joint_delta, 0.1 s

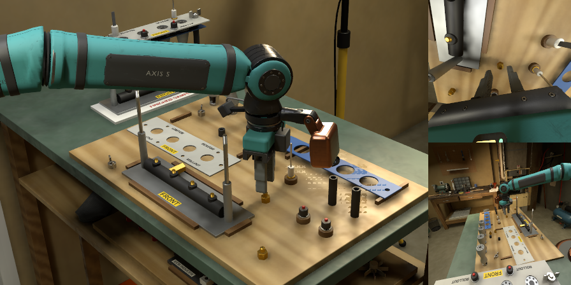R joints 12 12 90 0 78 37, 763 -148 914, 0 0 -100, 75 66 0, 32. Camera 218 -1101 1608, 37 79 -48, 89 -44 -5

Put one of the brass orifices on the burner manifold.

R499502504500495516500
